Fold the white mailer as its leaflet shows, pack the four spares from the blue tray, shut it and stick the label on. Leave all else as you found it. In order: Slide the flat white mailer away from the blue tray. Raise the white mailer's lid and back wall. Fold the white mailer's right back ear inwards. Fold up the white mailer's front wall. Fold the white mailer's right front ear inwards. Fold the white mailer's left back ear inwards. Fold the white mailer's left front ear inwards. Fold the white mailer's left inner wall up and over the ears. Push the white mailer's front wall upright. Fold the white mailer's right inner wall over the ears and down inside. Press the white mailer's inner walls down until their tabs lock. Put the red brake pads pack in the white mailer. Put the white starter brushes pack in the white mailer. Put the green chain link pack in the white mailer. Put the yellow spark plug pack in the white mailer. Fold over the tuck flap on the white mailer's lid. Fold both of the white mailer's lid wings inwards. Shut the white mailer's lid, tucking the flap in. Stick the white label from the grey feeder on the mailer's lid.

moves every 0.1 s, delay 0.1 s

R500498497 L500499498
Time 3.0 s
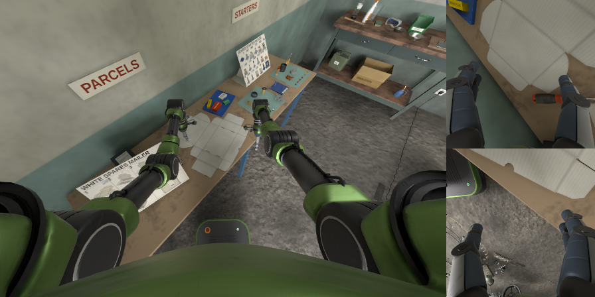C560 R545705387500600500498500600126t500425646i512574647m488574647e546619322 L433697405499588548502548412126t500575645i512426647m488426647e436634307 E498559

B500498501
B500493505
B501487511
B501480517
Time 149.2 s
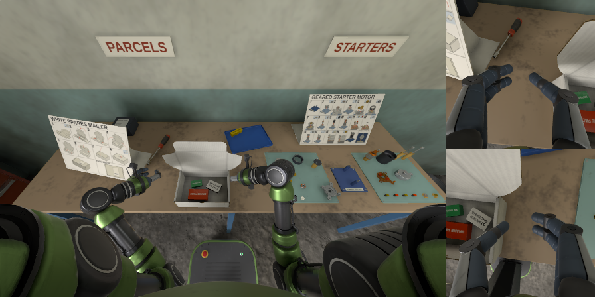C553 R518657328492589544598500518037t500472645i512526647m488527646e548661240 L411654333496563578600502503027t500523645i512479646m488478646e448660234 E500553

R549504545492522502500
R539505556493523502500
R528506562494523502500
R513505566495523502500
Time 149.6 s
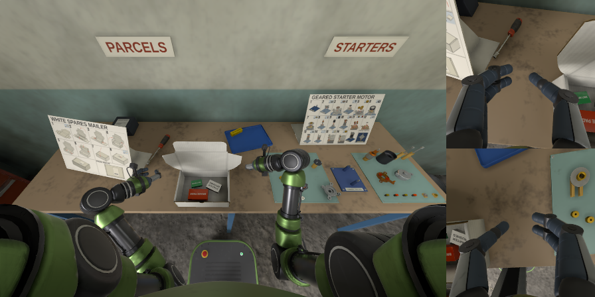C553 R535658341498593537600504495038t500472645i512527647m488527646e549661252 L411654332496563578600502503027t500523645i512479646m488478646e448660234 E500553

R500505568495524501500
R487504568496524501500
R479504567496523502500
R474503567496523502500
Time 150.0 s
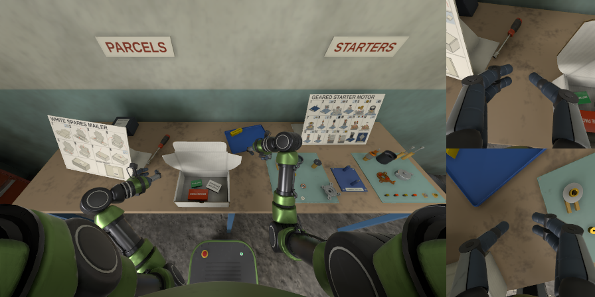C553 R537660362505595530595504469038t500472645i512527647m488527646e549657270 L411654332496563578600502503027t500523645i512479646m488478646e448660234 E500553

R472503566496523502500
R471503566496523502500
R471503566496523503500
R471503566496523503500
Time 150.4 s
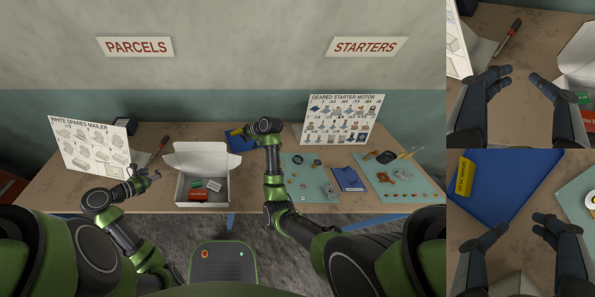C553 R530661384510597522584504445038t500472645i512527647m488527646e545650287 L411654332496563578600502503027t500523645i512479646m488478646e448660233 E500553

R471503566495523502500
R471503566495523502500
R472503564496522502500
R475502554497517502500
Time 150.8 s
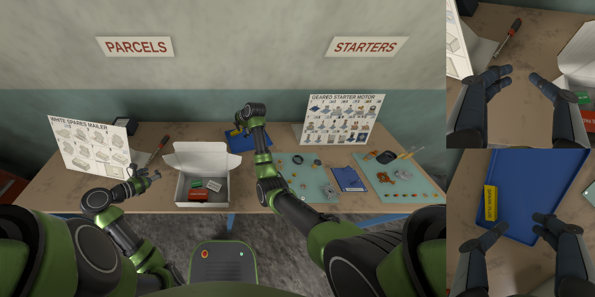C553 R521663405512599512566501425038t500472645i512527647m488527646e539638305 L411654332496563578600502503027t500523645i512479646m488478646e448660233 E500553

R481501541499512501500
R488500524
hold
R497499503
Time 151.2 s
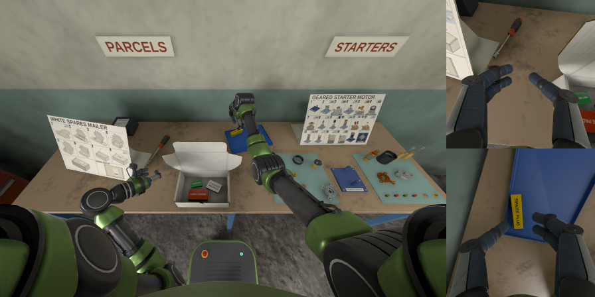C553 R515664420512599507553499415038t500472645i512527647m488527646e534623318 L411654332496563578600502503027t500523645i512479646m488478646e448660233 E500553

hold
hold
hold
R500506499
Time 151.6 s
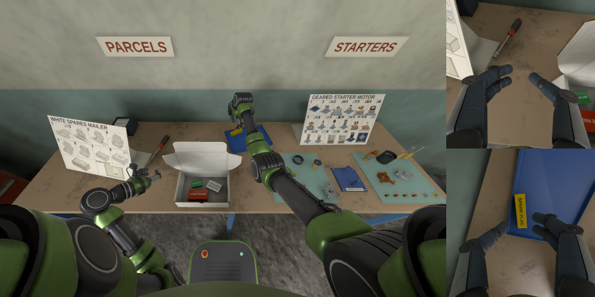C553 R514664422512599508553500415038t500472645i512527647m488527646e533622318 L411654332496563578600502503027t500523645i512479646m488478646e448660233 E500553

R500513499
R500523499
R499529499
R499534499
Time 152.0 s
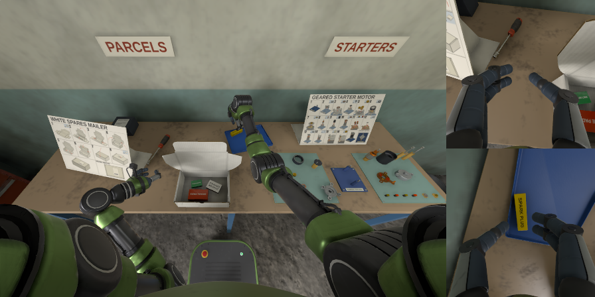C553 R514669422512599508553500415038t500472645i512527647m488527646e533622318 L411654332496563578600502503027t500523645i512479646m488478646e448660233 E500553

R500534499
R500528499
R500520498
R500511498
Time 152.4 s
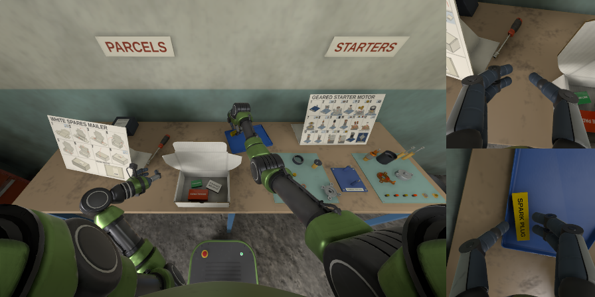C553 R514679422512599507553500415038t500472645i512527647m488527646e533623318 L411654332496563578600502503027t500523645i512479646m488478646e448660233 E500553

hold
R501504498
Rt500503500i500496500m500496500
Rt500504500i500495500
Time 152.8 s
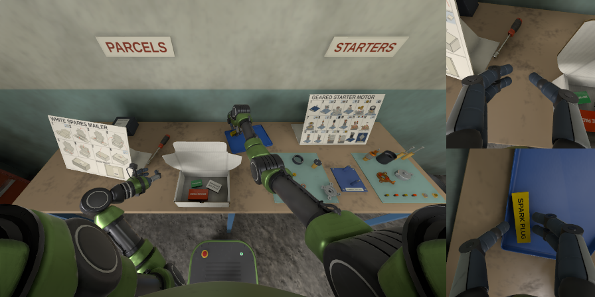C553 R514680422512599509553501415037t500473645i512527647m488527646e533623318 L411654332496563578600502503027t500523645i512479646m488478646e448660234 E500553

Ri500495500m500496500
Rt500504500i500495500m500496500
Ri500495500m500496500
Rt500504500i500495500m500496500
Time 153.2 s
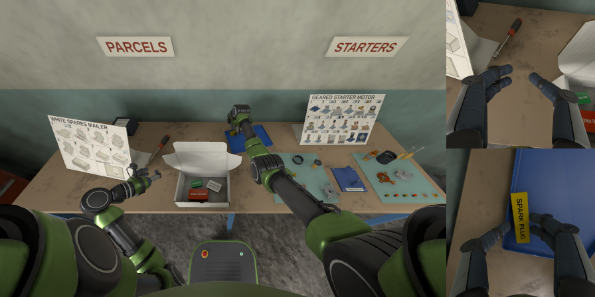C553 R514680423512599509553501415030t500475645i512521647m488521646e534623318 L411654332496563578600502503027t500523645i512479646m488478646e448660233 E500553

Rt500498501i500495500m500496501
Rt500496501i500495500m500496500
Ri500494500m500495500
Ri500494500m500494500
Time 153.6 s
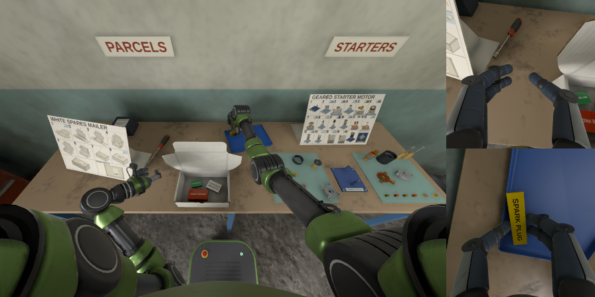C553 R514681422512599508553500415024t500475645i512516647m488517647e533623317 L411654332496563578600502503027t500523645i512479646m488478646e448660233 E500553

Ri500499500m500495500
Rm500495500
Rt500501499i500498499m500499499
Rt500506498i500494498m500497498
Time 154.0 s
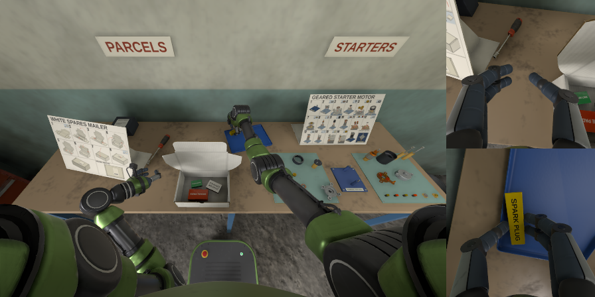C553 R514681422512599508553500415022t500473646i512514647m488512647e533623318 L411654332496563578600502503027t500523645i512479646m488478646e448660233 E500553

Rt500510497i500492497m500494497
Rt500512497i500491497m500492497
hold
Rm500492497
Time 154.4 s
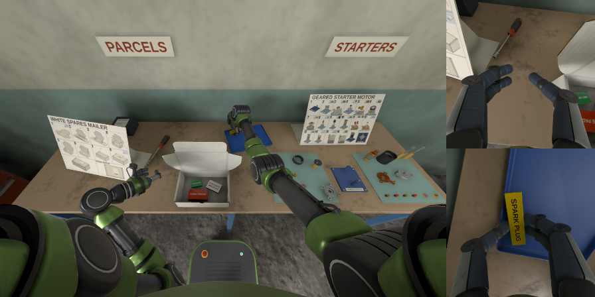C553 R514681422512599508553500415019t500476645i512512647m488512646e533623317 L411654332496563578600502503027t500523645i512479646m488478646e448660233 E500553

Ri500491496
hold
hold
R500496499
R500491499
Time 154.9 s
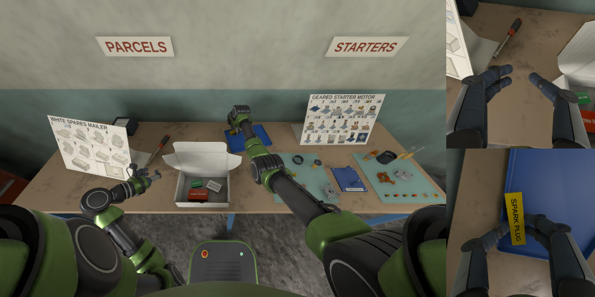C553 R514681422512599508553500415019t500476645i512512646m488512646e533623317 L411654332496563578600502503027t500523645i512479646m488478646e448660233 E500553

R501480499
R501469499
R501461499
R501460498
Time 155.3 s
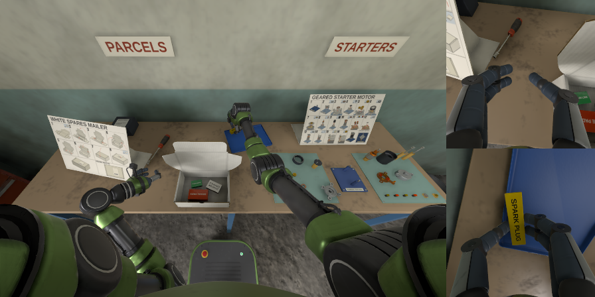C553 R514675422512599508553500415019t500476645i512512646m488512646e533623318 L411654332496563578600502503027t500523645i512479646m488478646e448660233 E500553

R500470498
hold
hold
hold
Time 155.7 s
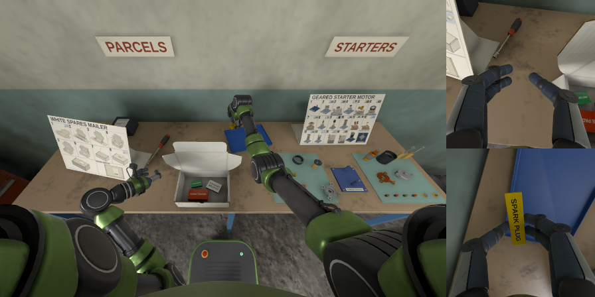C553 R514666422512599508553500415019t500476645i512512646m488512646e533622318 L411654332496563578600502503027t500523645i512479646m488478646e448660233 E500553

hold
R501499499
R506498495
R514496488
R526493479
